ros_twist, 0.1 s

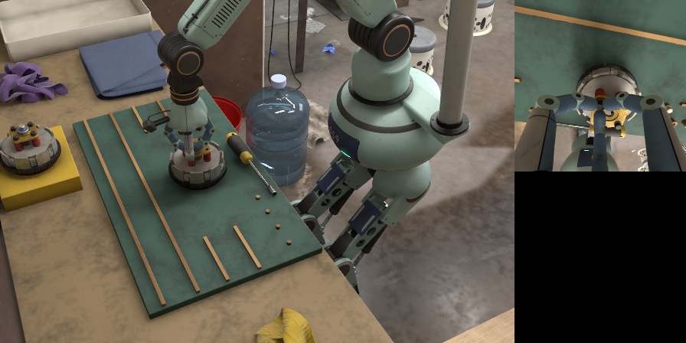R 480 34 104, 0 0 -100, -36 -93 0, 11, tips 0 -14 132, 11 7 132, -13 7 132. Base. Camera 785 989 940, -33 -67 -67, -90 44 0

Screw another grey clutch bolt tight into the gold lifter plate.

twist: {linear: {x: -0.001, y: -0.001, z: -0.006}, angular: {x: 0.00, y: 0.00, z: 2.02}}
gripper: {position: 0.014}
thumb: {thumb_x: 0.000, thumb_y: 0.000, thumb_z: 0.000}
index: {index_x: 0.000, index_y: 0.000, index_z: 0.000}
middle: {middle_x: 0.000, middle_y: 0.000, middle_z: 0.000}
cmd_vel: {linear: {x: 0.000, y: 0.000}, angular: {z: 0.00}}
